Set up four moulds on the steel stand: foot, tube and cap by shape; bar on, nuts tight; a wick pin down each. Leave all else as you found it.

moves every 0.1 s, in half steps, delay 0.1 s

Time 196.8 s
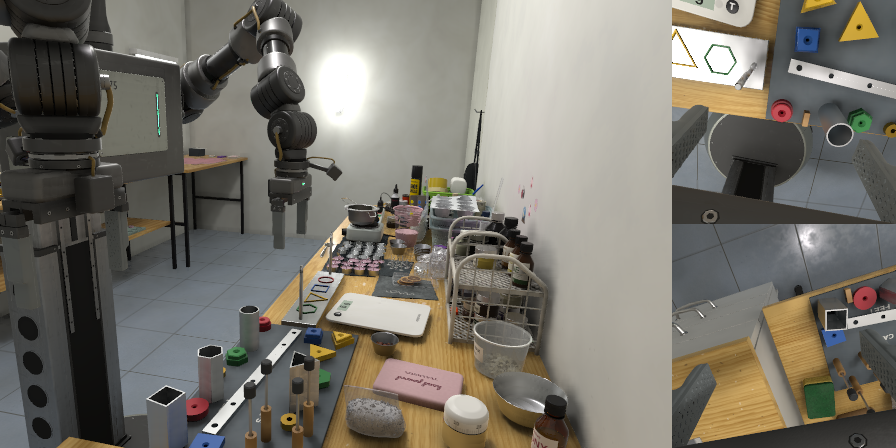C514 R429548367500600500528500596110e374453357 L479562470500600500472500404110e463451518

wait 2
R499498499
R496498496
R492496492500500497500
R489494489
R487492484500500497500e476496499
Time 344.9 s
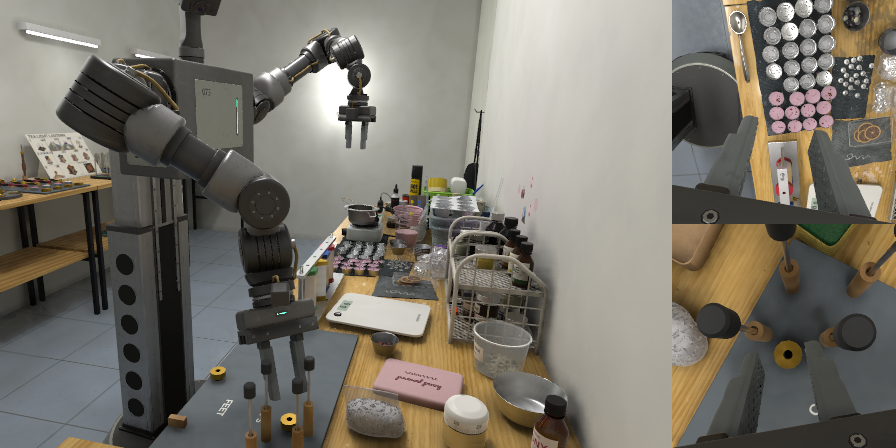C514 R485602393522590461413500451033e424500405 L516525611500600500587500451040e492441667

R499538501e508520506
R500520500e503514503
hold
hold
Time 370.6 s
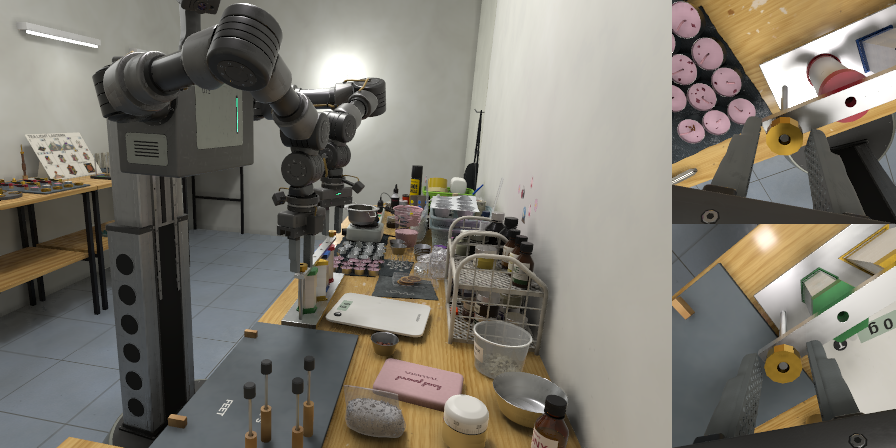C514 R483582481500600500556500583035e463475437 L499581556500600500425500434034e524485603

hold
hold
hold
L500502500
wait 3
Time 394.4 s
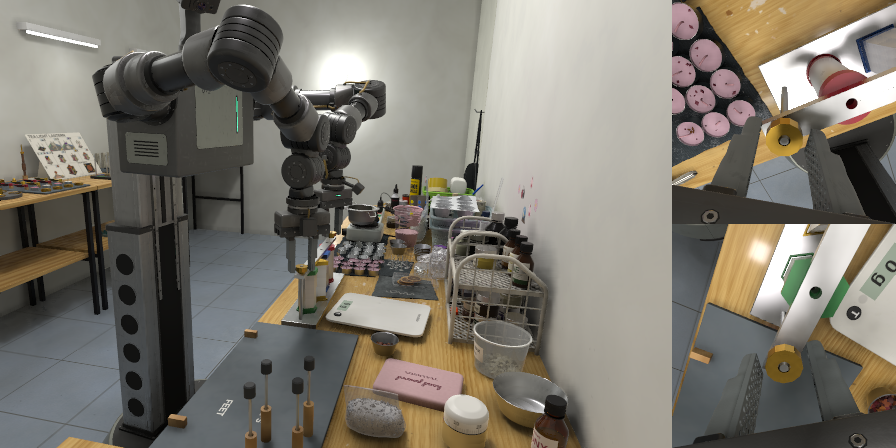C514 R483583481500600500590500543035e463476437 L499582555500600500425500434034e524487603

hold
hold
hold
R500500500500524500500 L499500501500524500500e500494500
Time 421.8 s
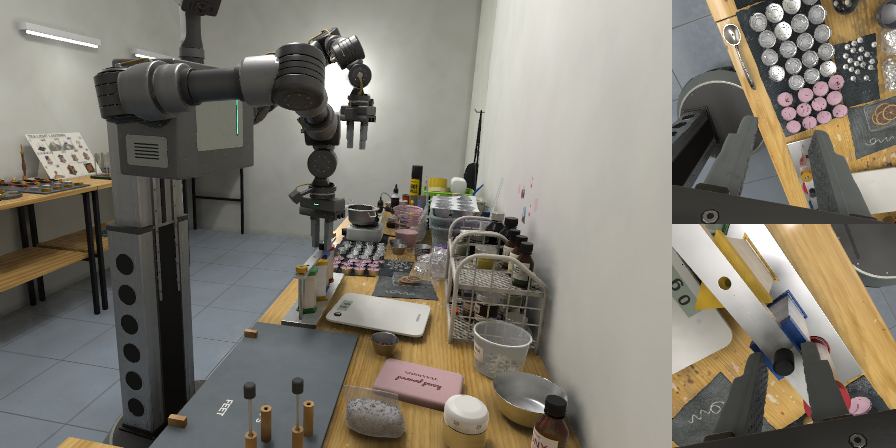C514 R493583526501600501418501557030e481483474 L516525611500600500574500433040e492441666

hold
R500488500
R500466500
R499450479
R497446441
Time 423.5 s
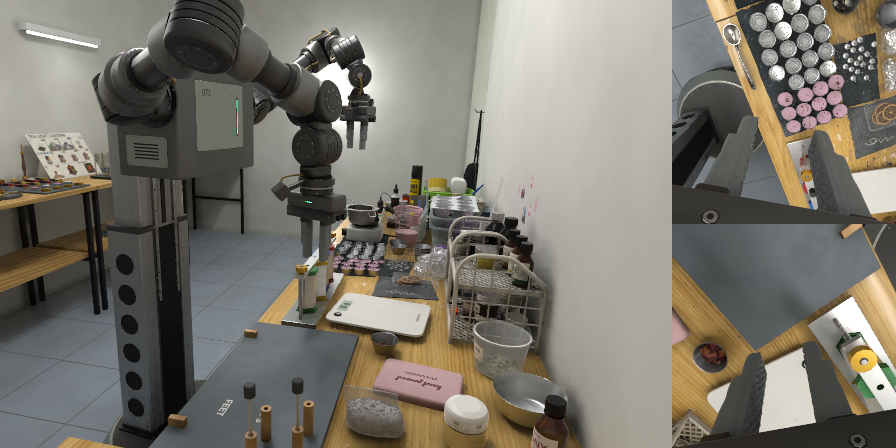C514 R491569458501600501418500557030e450470425 L516525611500600500574500433040e492441666

R497502381
R498504380e455526460
R497506378e460528466
R494508381
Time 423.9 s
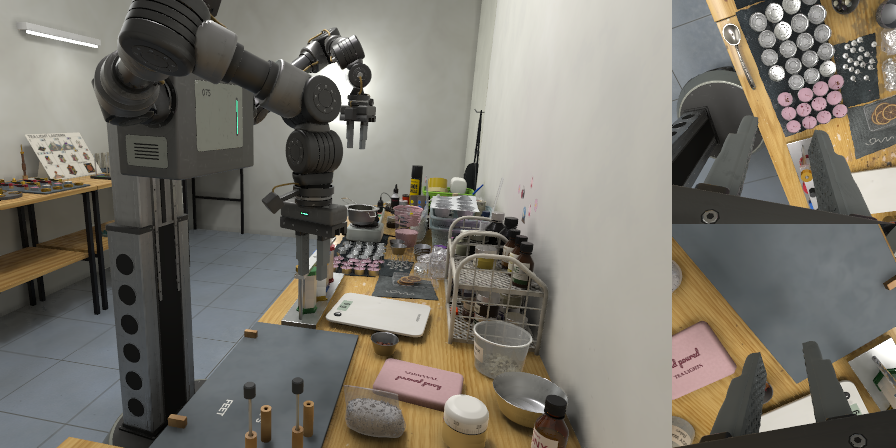C514 R491570434501600501418500557030e439473416 L516525611500600500574500433040e492441666

R497506381497500500500
R498506383e483522486
R497508381e493528490
R497510381
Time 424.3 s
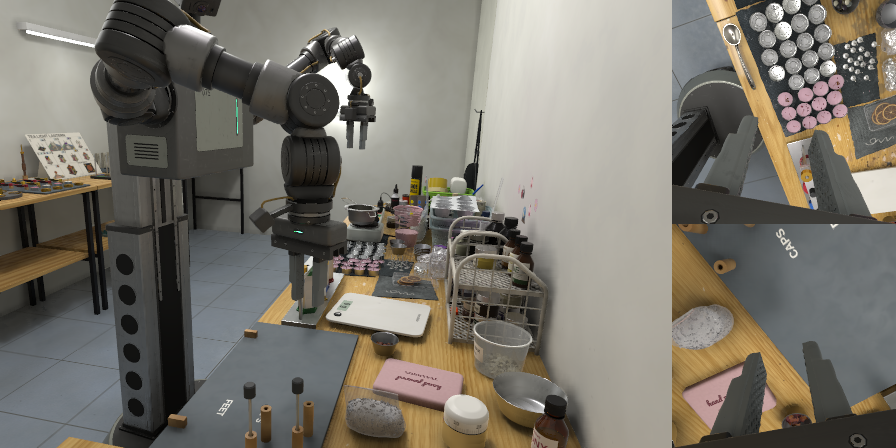C514 R490571410500600501418500557030e434477412 L516525611500600500574500433040e492441666

R497512381
R497516381
R498520397499500501500e542542520
R501522419e550552524
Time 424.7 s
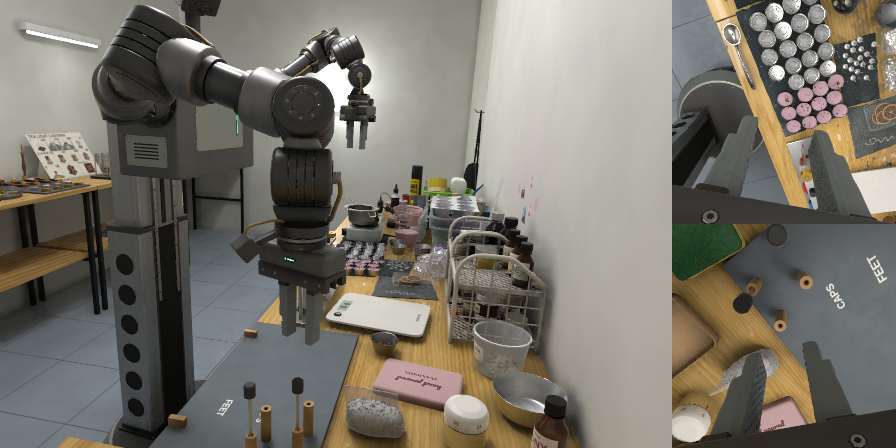C514 R489574383500600501418500557030e438485413 L516525610500600500574500433040e492442666

R501518451e538542518
R501508479e520520508
hold
R501498501
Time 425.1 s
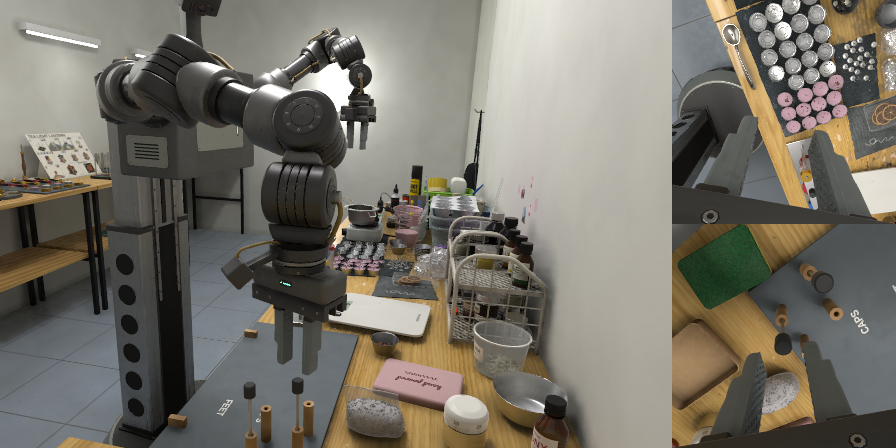C514 R489577377500600500418500557030e443490416 L516525610500600500574500433040e492441666

hold
R501504501
R503520500
R501536499499502499500
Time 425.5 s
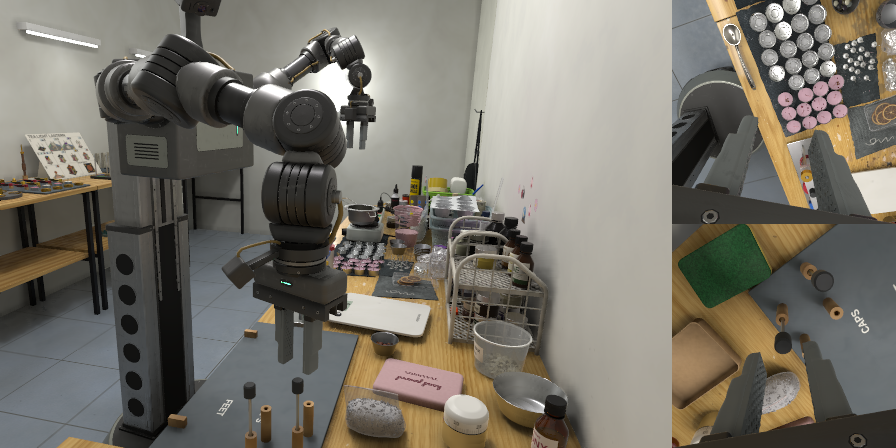C514 R490578377500600500418500557030e444491416 L516525611500600500574500433040e492441666

R500542500
R499534499
R500520500
hold
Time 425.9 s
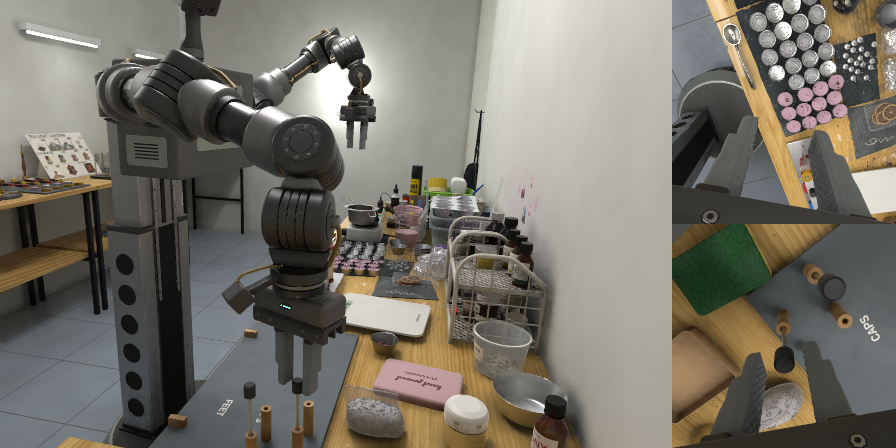C514 R490585377500600500418500557030e444495416 L516525610500600500574500433040e492441666

hold
hold
hold
R499500499500500500470
hold
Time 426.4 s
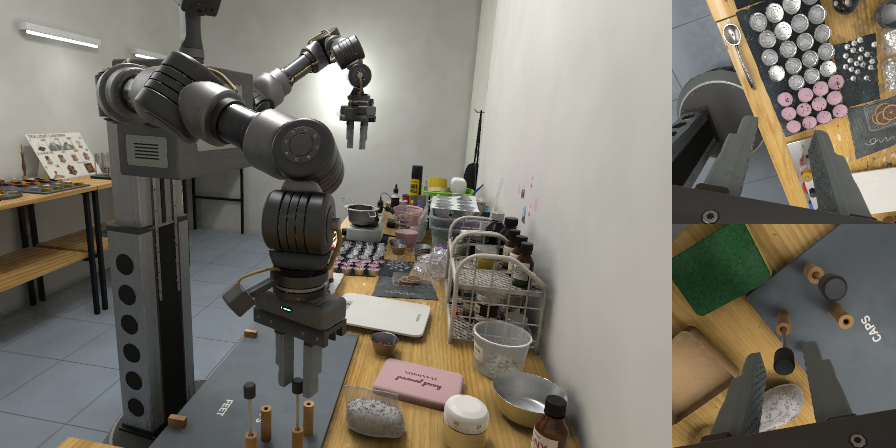C514 R490585377500600499418501557030e444496416 L516525611500600500574500433040e492441666

hold
hold
hold
hold
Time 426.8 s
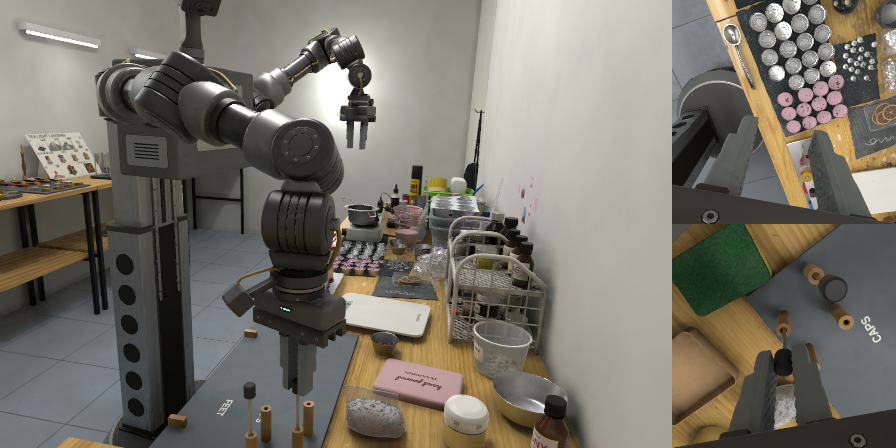C514 R490585377500600499418501557014e444496416 L516525611500600500574500433040e492441666

R500488500
R500464500
R500432503
R500402503
R499398524501500501500
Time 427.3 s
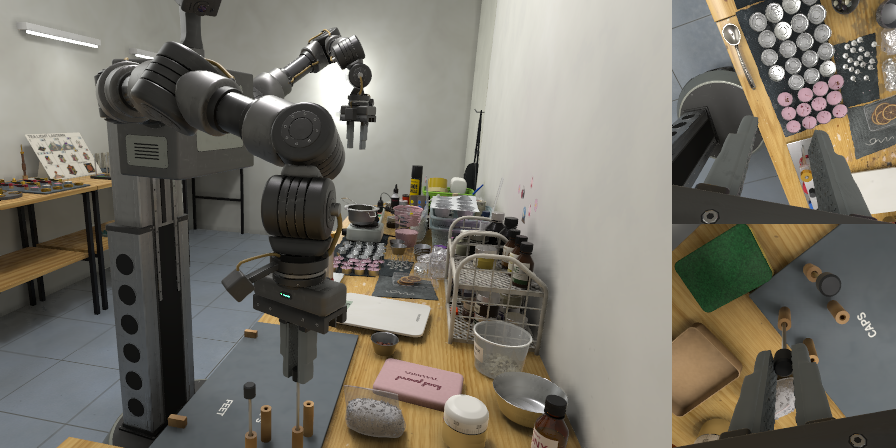C514 R490579377501600499418501557014e443491415 L516525610500600500574500433040e492441666

R499414561
R499438592
R499454606e453446485
R499466615e466456492
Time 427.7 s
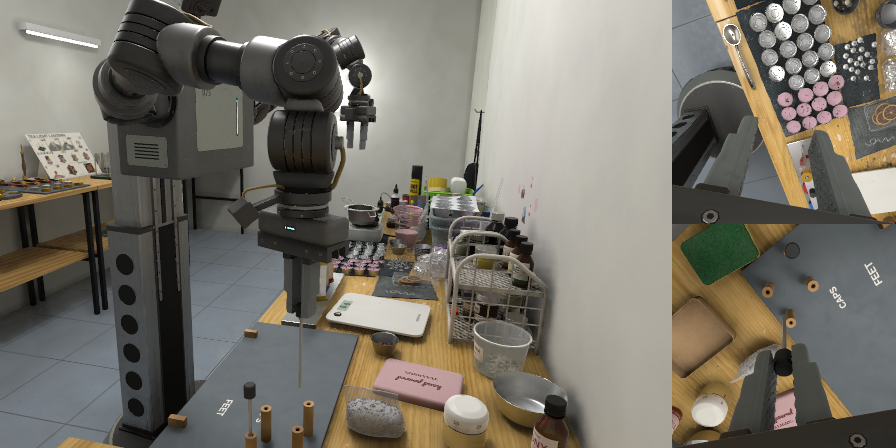C514 R490561387500600499418500557014e435479412 L516525611500600500574500433040e492441666

R500472619e480458500
R500476619e492466506
R500480619e503470511
R502482620e513472516
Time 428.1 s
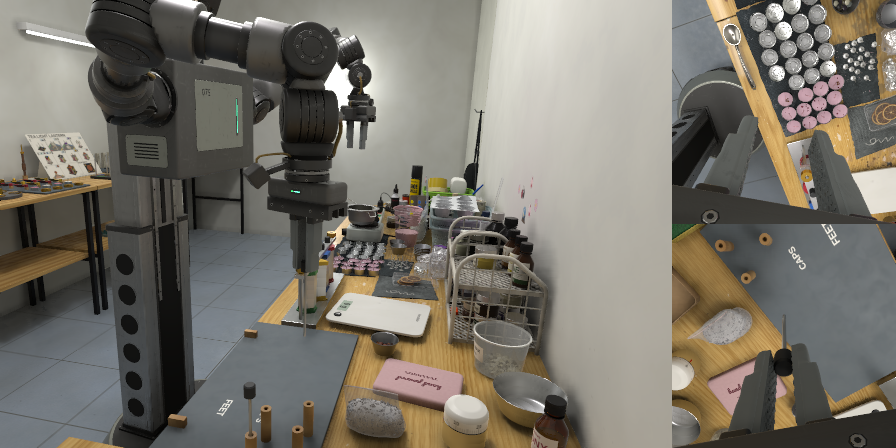C514 R490554413500600499418501557014e431468412 L516525611500600500574501433040e492442666

R502484620e520464523
R500486622e530470527
R500488622e534480528
R500488622e541486532
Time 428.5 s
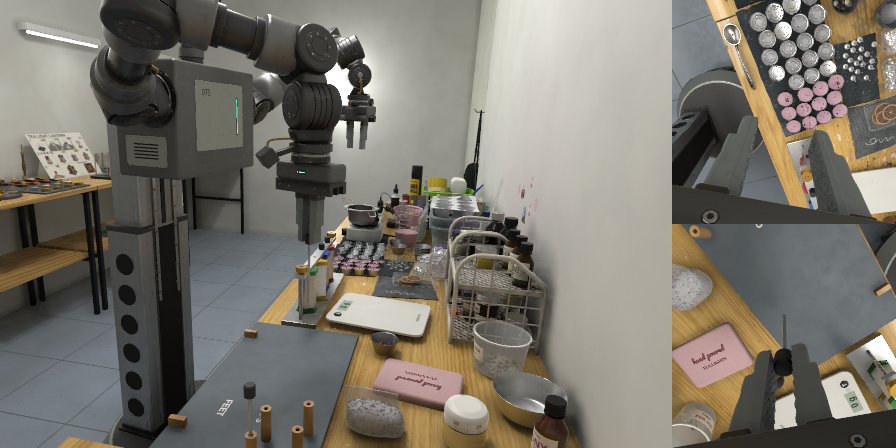C514 R490551437500600499418501557014e436463417 L516525611500600500574500433040e492441666

R500490622e547486538
R500492622e552488544
R499492620e555488549
R499494620e557486556
